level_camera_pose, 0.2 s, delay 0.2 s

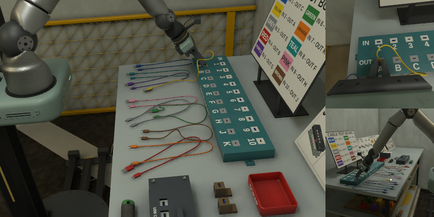R 121 603 1233, 61 79 4, 7 0 -100, 9. Camera 656, -3 55 83, 100 5 0
R530651558561579504507500400009

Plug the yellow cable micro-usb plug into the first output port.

R530651558561579505507500400022
